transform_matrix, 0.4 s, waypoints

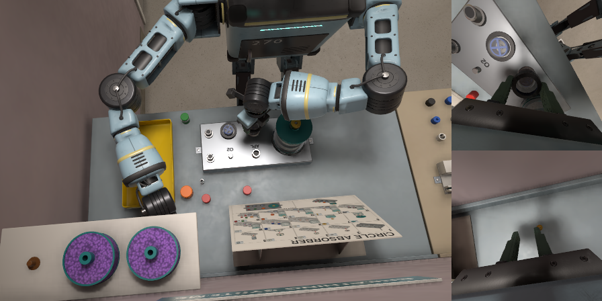R 673 -382 76, 41 2 -91, 4 -100 -1, 31. L 319 -107 99, 0 1 -100, -64 77 1, 54. Base. Camera 736 -205 1133, -31 0 -95, 7 100 -2
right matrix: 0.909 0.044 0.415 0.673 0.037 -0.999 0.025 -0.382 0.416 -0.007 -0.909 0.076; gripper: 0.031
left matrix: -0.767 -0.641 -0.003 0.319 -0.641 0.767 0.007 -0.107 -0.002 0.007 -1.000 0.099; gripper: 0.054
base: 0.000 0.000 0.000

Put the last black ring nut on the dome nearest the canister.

right matrix: 0.907 0.042 0.419 0.693 0.036 -0.999 0.023 -0.395 0.420 -0.006 -0.908 0.055
left matrix: -0.768 -0.641 -0.004 0.319 -0.641 0.768 0.005 -0.107 -0.001 0.006 -1.000 0.087; gripper: 0.048
